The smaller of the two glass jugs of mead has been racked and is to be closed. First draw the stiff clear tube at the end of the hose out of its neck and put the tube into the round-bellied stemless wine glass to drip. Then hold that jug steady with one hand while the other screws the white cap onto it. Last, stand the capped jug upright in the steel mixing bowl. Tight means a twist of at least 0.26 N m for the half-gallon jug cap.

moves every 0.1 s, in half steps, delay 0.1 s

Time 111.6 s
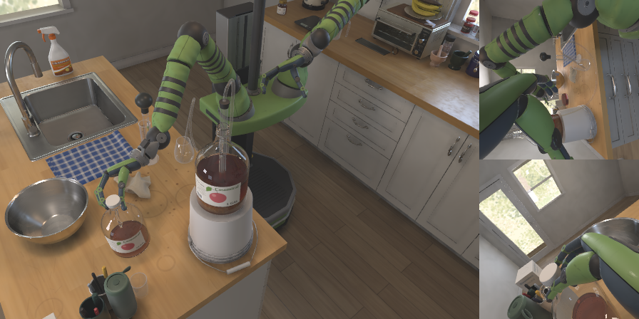C543 R413715426501546411400500499035t515514648i525562644m506565644e463639552 L548692548490564424599500487118t515535637i523380638m506380638e634632660

R493428509497510503500
R493414509497512503500
R491406510496514506500
R489402511496514506500
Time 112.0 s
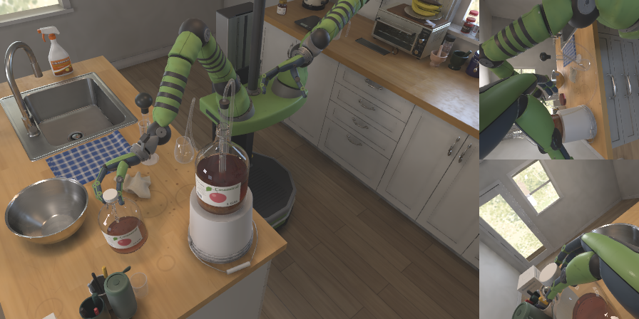C543 R411705426496544410400498504035t516514648i525562644m506565644e465636556 L548692548490564424599500487118t515535637i523380638m506380638e634632660

R484404513496516506500
R475404514496516506500
R462414519497518503500
R449422522497520503500
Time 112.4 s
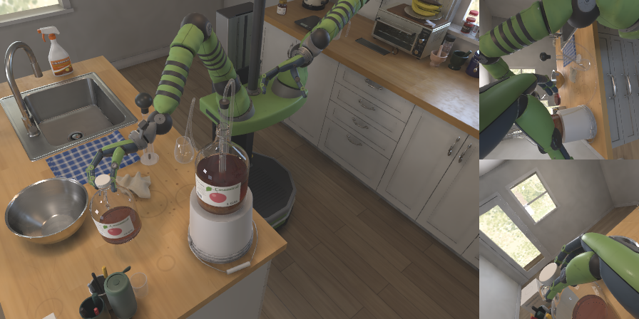C543 R409693427488542410401495511035t516514648i525562644m506565644e465634559 L548692548490564424599500487118t515535637i523380638m506380638e634632660

R434440528499522503500t507534498m500486494
R423458533499522503500
R415474536499522503500
R411484537498522501500
